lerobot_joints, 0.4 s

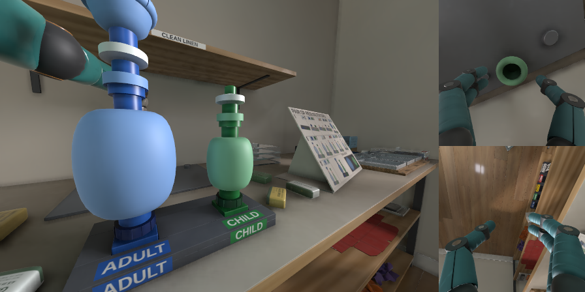R joints 113 101 -79 121 104 -85 -11, 431 -337 126, 0 0 -100, 55 84 0, 56, tips 0 -37 146, 12 36 147, -12 36 147. L joints 114 60 -93 24 -72 88 92, 662 481 96, 1 0 -100, -23 97 0, 82, tips 0 50 146, 12 -49 147, -12 -49 147. Torso joints 360. Base. Camera 181 24 184, 96 26 -11, 26 -97 0
{"right_j1.pos": 112.8, "right_j2.pos": 100.8, "right_j3.pos": -78.8, "right_j4.pos": 120.7, "right_j5.pos": 103.5, "right_j6.pos": -84.9, "right_j7.pos": -11.4, "right_grip.pos": 45, "right_thumb_x.pos": 0.0, "right_thumb_y.pos": -37.2, "right_thumb_z.pos": 145.7, "right_index_x.pos": 11.5, "right_index_y.pos": 36.1, "right_index_z.pos": 146.6, "right_middle_x.pos": -11.5, "right_middle_y.pos": 36.1, "right_middle_z.pos": 146.7, "left_j1.pos": 114.3, "left_j2.pos": 60.1, "left_j3.pos": -92.5, "left_j4.pos": 23.8, "left_j5.pos": -71.8, "left_j6.pos": 88.3, "left_j7.pos": 91.6, "left_grip.pos": 65, "left_thumb_x.pos": 0.0, "left_thumb_y.pos": 50.3, "left_thumb_z.pos": 145.6, "left_index_x.pos": 11.5, "left_index_y.pos": -48.8, "left_index_z.pos": 146.7, "left_middle_x.pos": -11.5, "left_middle_y.pos": -49.1, "left_middle_z.pos": 146.7, "t1.pos": 360.0, "forward.pos": 0.0, "left.pos": 0.0, "turn_left.pos": 0.0}

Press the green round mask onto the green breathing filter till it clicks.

{"right_j1.pos": 112.9, "right_j2.pos": 100.8, "right_j3.pos": -78.7, "right_j4.pos": 120.9, "right_j5.pos": 103.5, "right_j6.pos": -85.0, "right_j7.pos": -11.3, "right_grip.pos": 45, "right_thumb_x.pos": 0.0, "right_thumb_y.pos": -37.2, "right_thumb_z.pos": 145.8, "right_index_x.pos": 11.5, "right_index_y.pos": 36.4, "right_index_z.pos": 146.9, "right_middle_x.pos": -11.5, "right_middle_y.pos": 36.2, "right_middle_z.pos": 147.0, "left_j1.pos": 108.8, "left_j2.pos": 54.8, "left_j3.pos": -91.9, "left_j4.pos": 15.5, "left_j5.pos": -70.0, "left_j6.pos": 85.3, "left_j7.pos": 87.4, "left_grip.pos": 46, "left_thumb_x.pos": 0.0, "left_thumb_y.pos": 39.3, "left_thumb_z.pos": 145.6, "left_index_x.pos": 11.5, "left_index_y.pos": -34.4, "left_index_z.pos": 146.7, "left_middle_x.pos": -11.5, "left_middle_y.pos": -34.8, "left_middle_z.pos": 146.7, "t1.pos": 359.8, "forward.pos": 0.0, "left.pos": -0.1, "turn_left.pos": 0.0}
